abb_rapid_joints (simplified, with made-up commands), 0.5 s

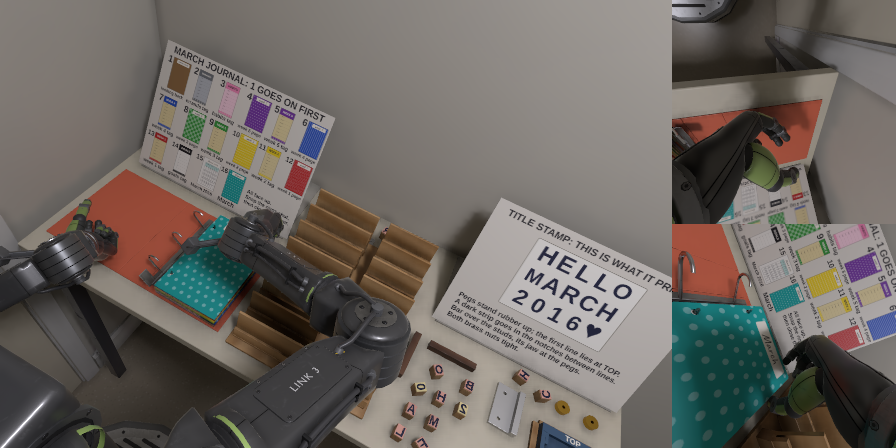R joints 73 23 -103 89 27 -56 56, 557 -51 33, 20 -23 -95, 85 52 6, 36, tips 15 12 124, 15 82 125, 6 44 74, -10 40 66, -21 39 60. L joints -4 16 -27 123 149 90 62, 411 265 65, 80 59 -10, 8 6 99, 42, tips 15 -18 124, 24 -75 125, 6 -76 126, -10 -41 66, -21 -39 59. Torso joints 460. Base. Camera 62 -296 824, 62 13 -77, 42 -89 19
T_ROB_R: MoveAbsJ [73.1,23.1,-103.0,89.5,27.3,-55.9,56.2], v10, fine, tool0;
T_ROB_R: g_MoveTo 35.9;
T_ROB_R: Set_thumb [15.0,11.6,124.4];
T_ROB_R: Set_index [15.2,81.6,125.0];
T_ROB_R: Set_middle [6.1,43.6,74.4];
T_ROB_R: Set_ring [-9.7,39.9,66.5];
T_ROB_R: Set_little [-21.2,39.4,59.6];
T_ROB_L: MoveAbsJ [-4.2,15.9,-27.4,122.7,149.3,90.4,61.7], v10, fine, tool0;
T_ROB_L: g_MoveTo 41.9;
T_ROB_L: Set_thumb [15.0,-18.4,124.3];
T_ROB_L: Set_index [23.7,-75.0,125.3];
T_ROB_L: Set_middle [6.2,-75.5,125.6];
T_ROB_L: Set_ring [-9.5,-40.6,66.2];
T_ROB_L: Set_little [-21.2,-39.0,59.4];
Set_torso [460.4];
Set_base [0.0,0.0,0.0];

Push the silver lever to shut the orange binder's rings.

T_ROB_R: MoveAbsJ [79.4,22.8,-101.5,92.7,36.6,-59.5,53.4], v150, fine, tool0;
T_ROB_R: g_MoveTo 12.3;
T_ROB_R: Set_thumb [15.1,28.1,124.4];
T_ROB_R: Set_index [15.2,66.0,125.0];
T_ROB_R: Set_middle [6.1,43.9,74.7];
T_ROB_R: Set_ring [-9.8,39.9,66.8];
T_ROB_R: Set_little [-20.8,39.4,59.5];
T_ROB_L: MoveAbsJ [-4.2,15.9,-27.3,122.8,149.3,90.4,61.7], v10, fine, tool0;
T_ROB_L: g_MoveTo 41.8;
T_ROB_L: Set_thumb [15.0,-17.9,124.2];
T_ROB_L: Set_index [23.2,-75.2,125.1];
T_ROB_L: Set_middle [6.5,-76.0,124.7];
T_ROB_L: Set_ring [-9.6,-40.6,65.7];
T_ROB_L: Set_little [-21.0,-38.9,59.4];
Set_base [0.1,0.0,0.0];
